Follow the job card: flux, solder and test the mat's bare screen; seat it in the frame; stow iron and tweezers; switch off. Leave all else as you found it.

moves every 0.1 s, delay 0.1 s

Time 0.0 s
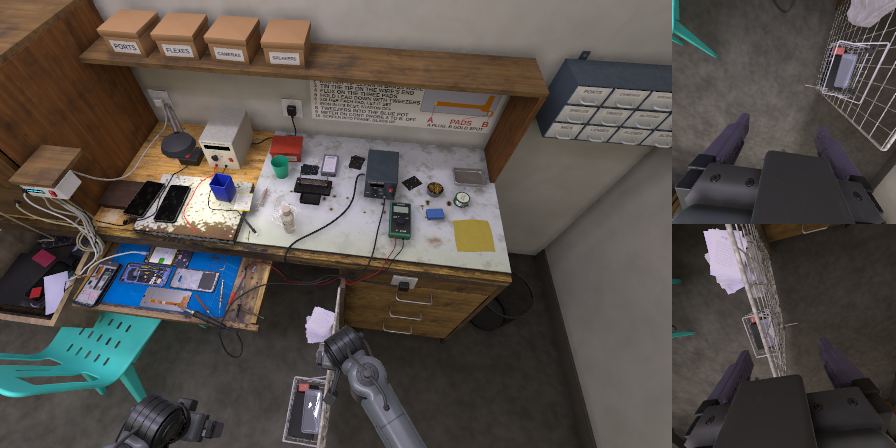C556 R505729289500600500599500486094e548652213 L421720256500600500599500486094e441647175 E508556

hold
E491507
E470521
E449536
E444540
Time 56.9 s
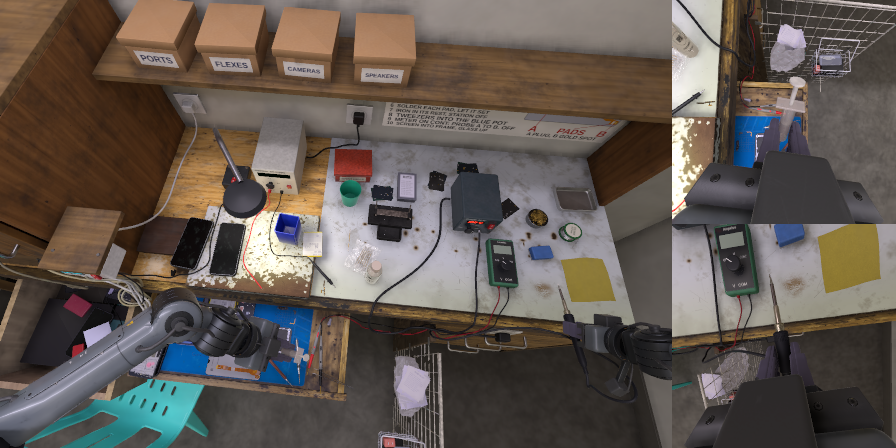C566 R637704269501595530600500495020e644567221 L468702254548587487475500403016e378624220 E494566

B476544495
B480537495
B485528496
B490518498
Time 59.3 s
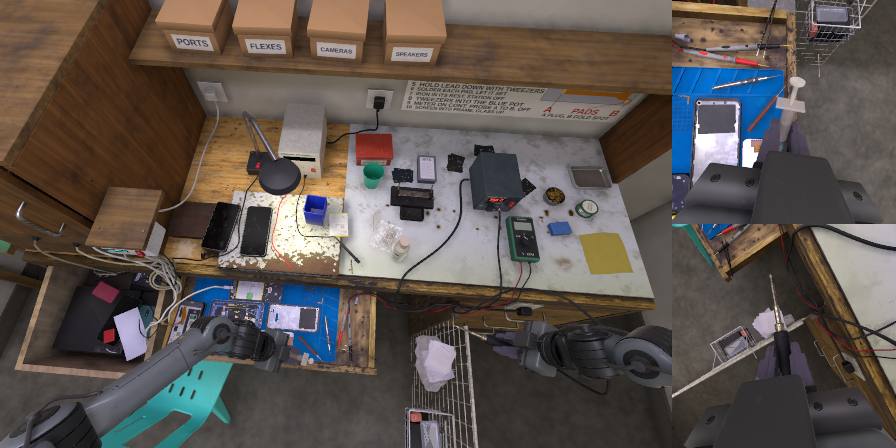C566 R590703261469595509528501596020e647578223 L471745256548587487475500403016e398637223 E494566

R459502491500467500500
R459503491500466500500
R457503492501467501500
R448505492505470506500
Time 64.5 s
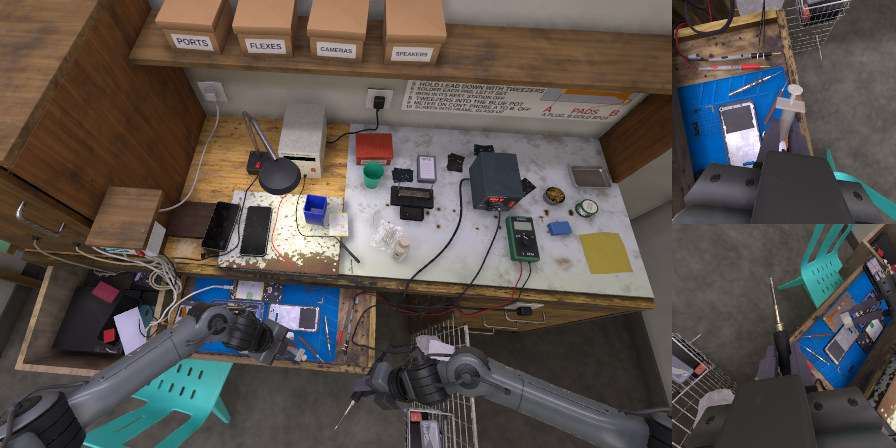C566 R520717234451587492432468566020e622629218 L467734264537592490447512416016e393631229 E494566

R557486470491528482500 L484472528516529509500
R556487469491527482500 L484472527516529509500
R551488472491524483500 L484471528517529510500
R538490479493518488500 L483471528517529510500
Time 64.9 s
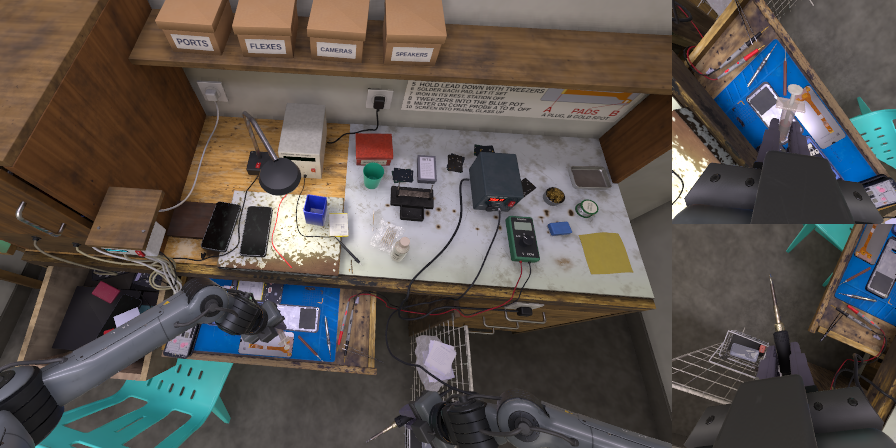C566 R545711221474596495460494591020e635613211 L459721277521598502414519452016e388622237 E494566

R524494486496511492500 L484472528516528509500
R511498493498506496500 L484471529516528509500
L485471529516528509500
L486472528515527509500
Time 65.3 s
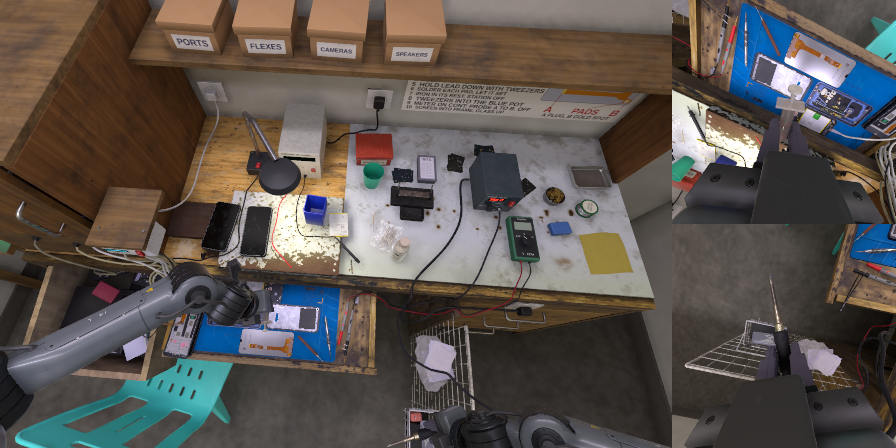C566 R552709218480598494470500595020e638609210 L452708289511597520401512498016e383614240 E494566

L488474525514525508500
L491481518510519506500e489483501
L495488512507512503500
L498494506504506501500
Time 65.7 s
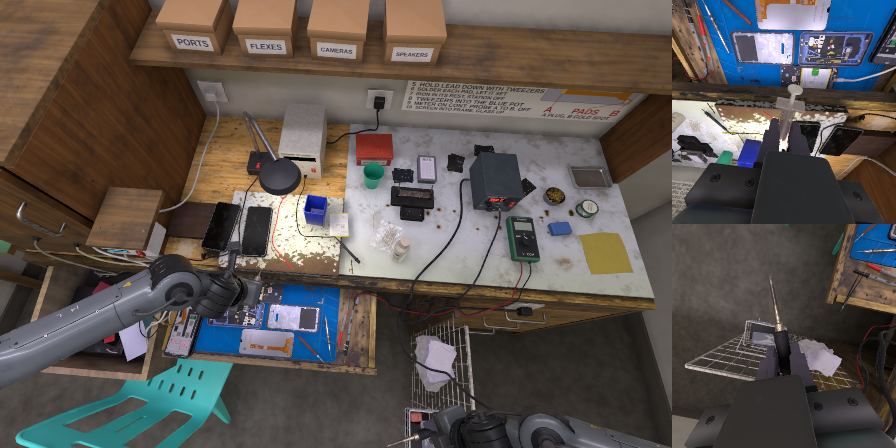C566 R552710218480598493470500595020e638609210 L448699298510594532404501528016e378607241 E494566

hold
hold
R500499500 L501500500
B501499500
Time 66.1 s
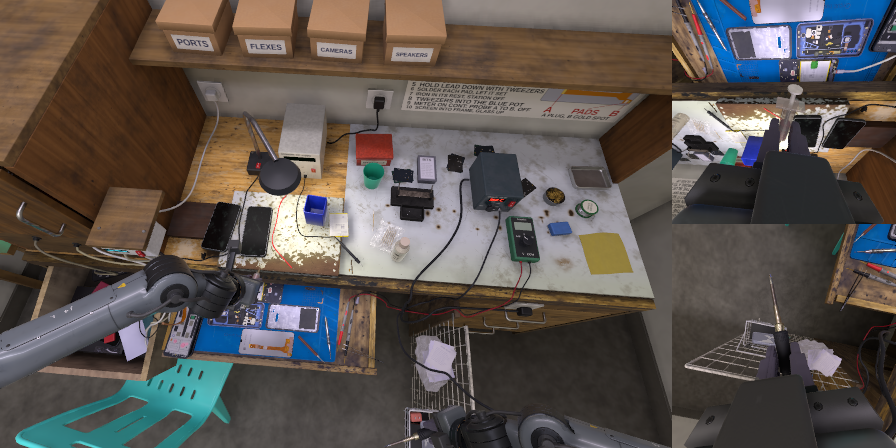C566 R551709218480598493470500595020e638609210 L448699298510594533404500529016e378606241 E494566

L500500500 B502495501
B505487502
B509477504
B514468505
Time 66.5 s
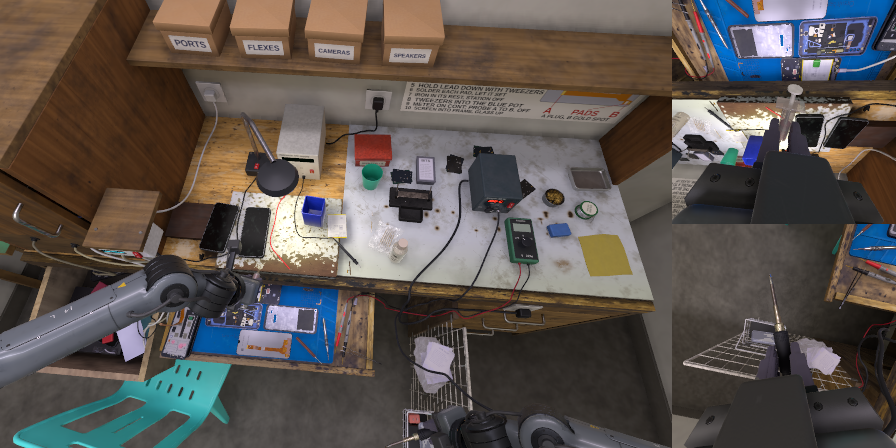C567 R555711218480598493469500595020e642610211 L451700297510594533404500529016e382607240 E494566

B517460506
B520453508
B522448509
B524444509
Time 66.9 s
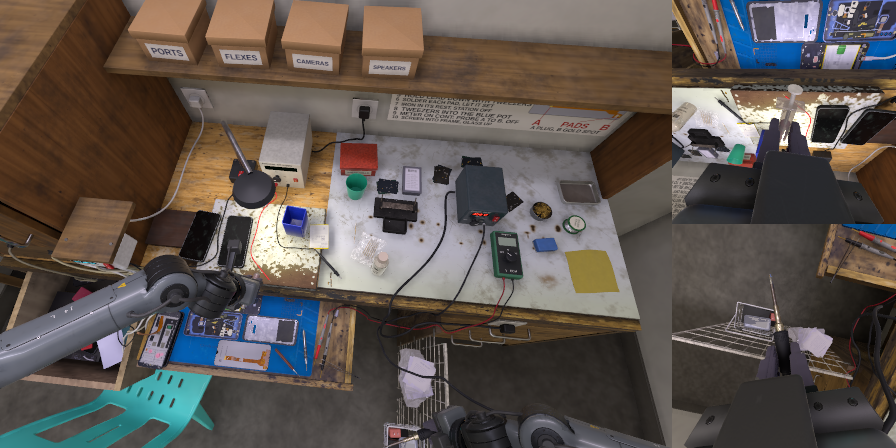C566 R560707225480598493469500595020e646607218 L456697305510594533404500529016e386604247 E494566

B525441509
B526439510
B526439510
B525441510
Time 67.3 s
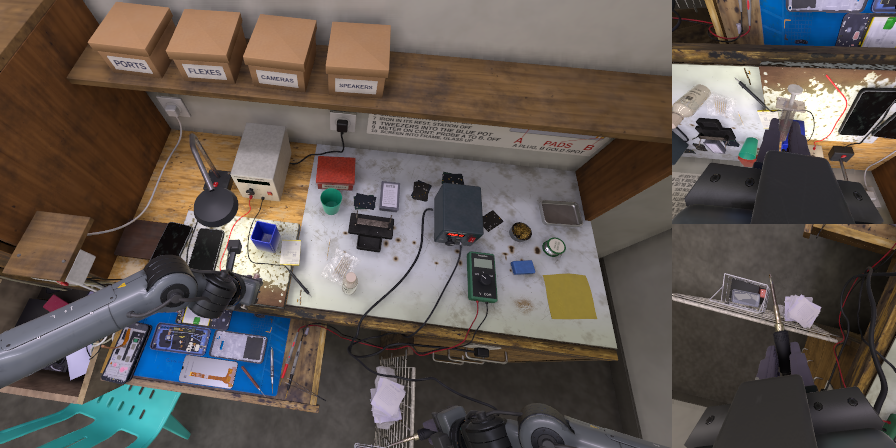C566 R560711220480598493468500595020e646611214 L455701298510594533404500527016e386608239 E494566

B523444510
B522448509
B520454507
B517461506
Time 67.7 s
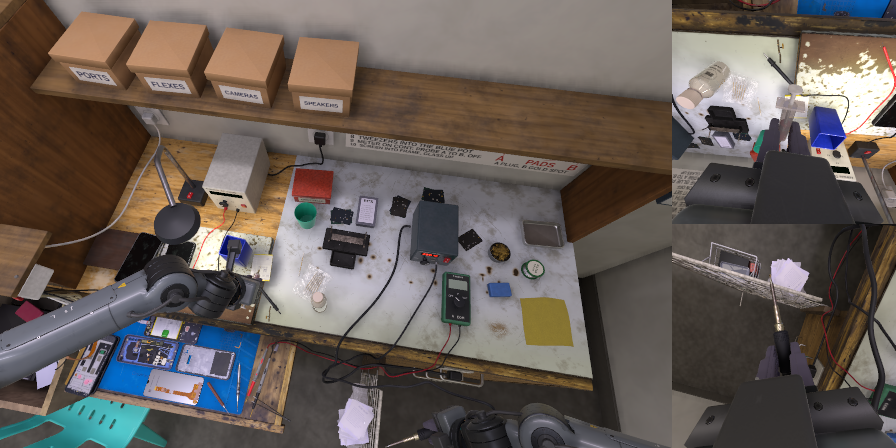C566 R556709221480598494470500595020e641609212 L453699301511594533404500530016e382606244 E494566

B513469505
B509477504
B505486503
hold
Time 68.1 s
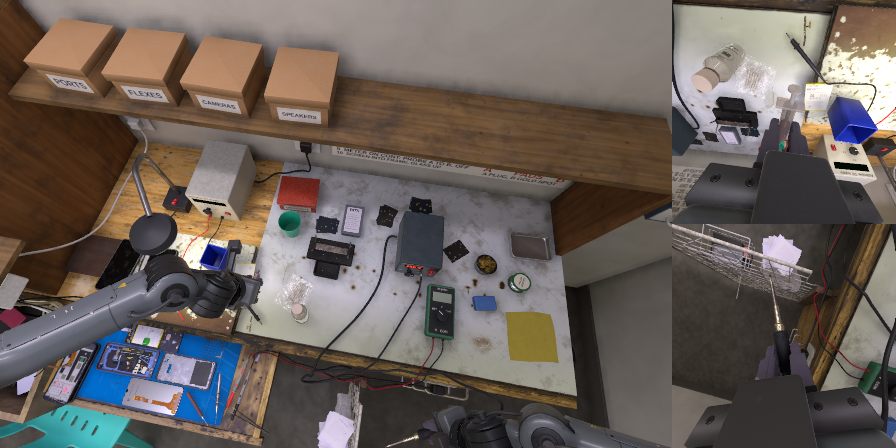C566 R555707219480598493470500595020e640607211 L451697299510594533404500529016e381604241 E494566

hold
hold
hold
hold
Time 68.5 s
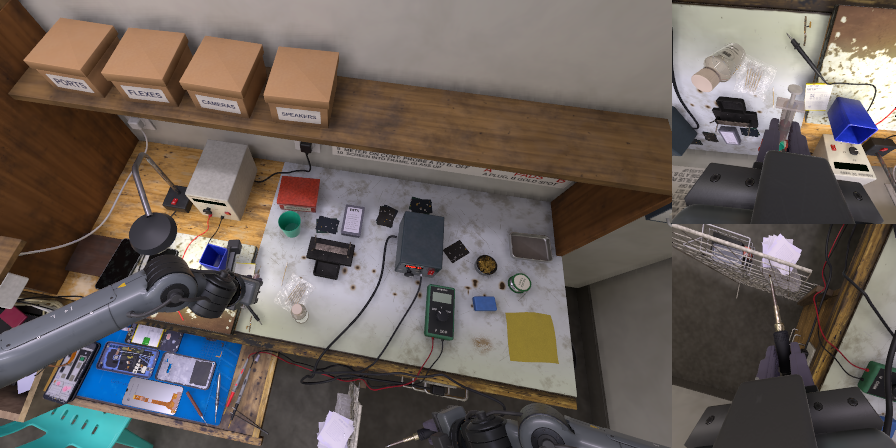C566 R553707218480598494470500595020e639607210 L450697299510594533404500530016e380604241 E494566

hold
hold
L500502512
L500505526
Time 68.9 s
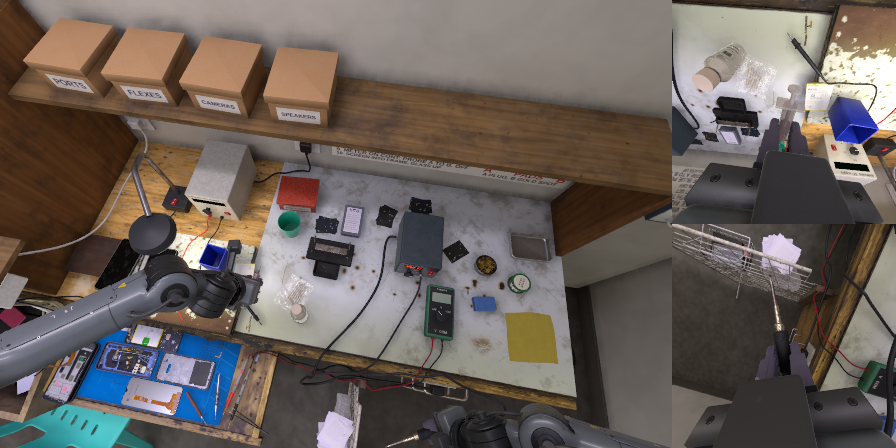C566 R553707218480598493470500595020e639607210 L450697300510594533404500530016e381605242 E494566

L500511543
L501519552500499500500
L501537543
L501552525
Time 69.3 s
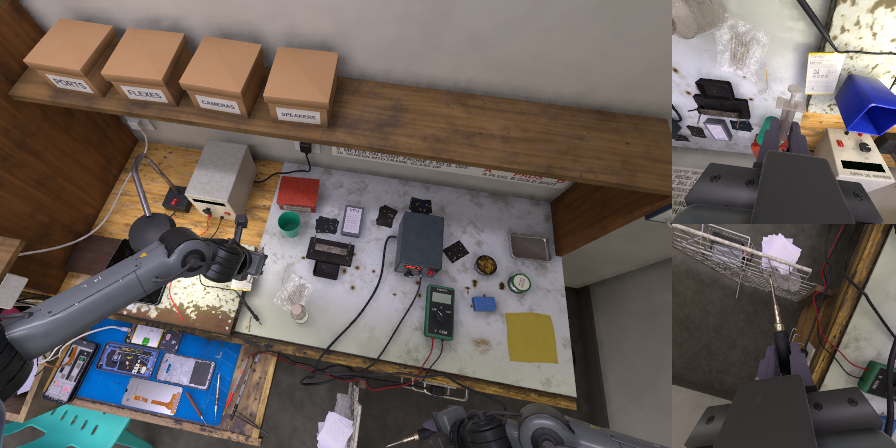C566 R553707218480598494470500595020e639607210 L450707320510594532404501529016e392609251 E494566

L500552509
L499544502
L499536500
L500530499500500501500
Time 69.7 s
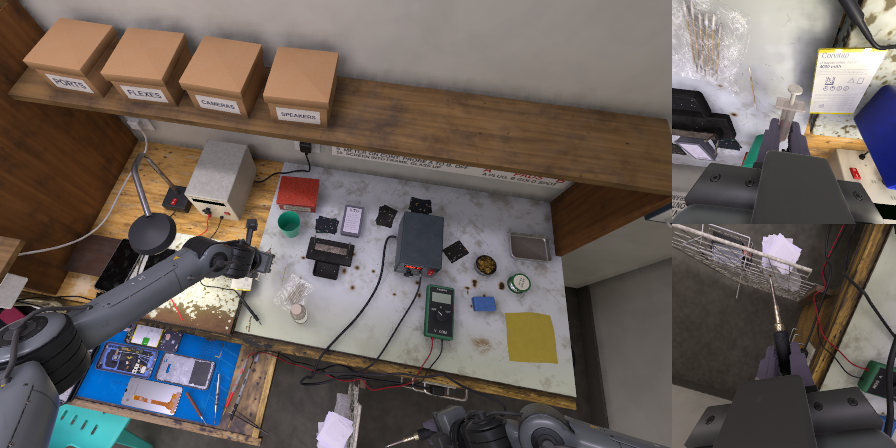C566 R553707218480598494470500595020e639607210 L450727323510594533404500529016e403618253 E494566

L500520499
L500511499500500500510
L499505499500500500507
hold
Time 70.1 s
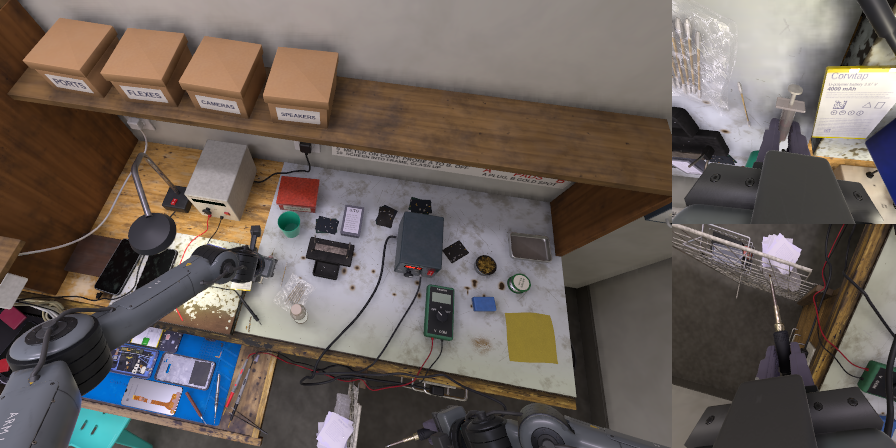C566 R553707218480598494470500595020e639607210 L450733322510594533404500529016e406620253 E494566

hold
hold
hold
hold
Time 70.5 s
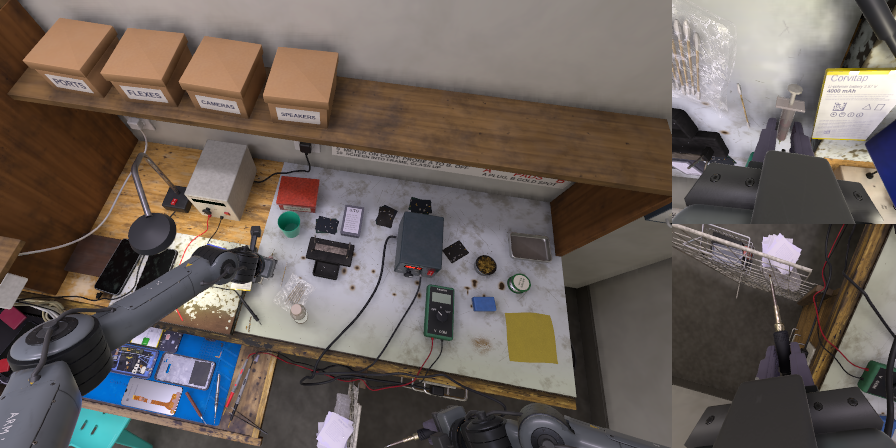C566 R553707218480598494470500595020e639607210 L450733322510594533404500529023e406620253 E494566

hold
L499489496
L497477491500500500503
L495468483501497500500
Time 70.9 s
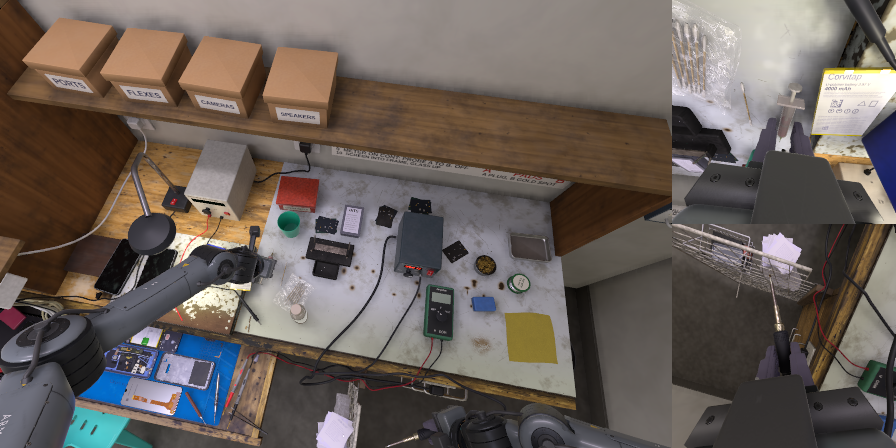C566 R553707218480598494470500595020e639607210 L450728320509594533404500529023e401618252 E494566

L495464473502492501500
L494465458503486501500
L494469446505480502500
L496478438506476503500
